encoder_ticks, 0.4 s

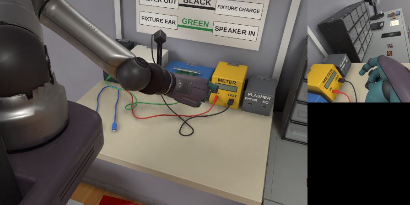R joints -35 81 -57 131 7 -43 141, 473 -229 151, 81 -8 -58, -10 -100 0, 45, tips 13 6 121, 15 88 122, 7 43 74, -10 40 66, -22 39 60. Torso joints 825. Base. Camera -256 -306 579, 80 23 -55, 28 -96 1
1647,2969,1394,3534,2123,1564,3653,45,13,6,121,15,88,122,7,43,74,-10,40,66,-22,39,60,825,0,0,2048

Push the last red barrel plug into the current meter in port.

done
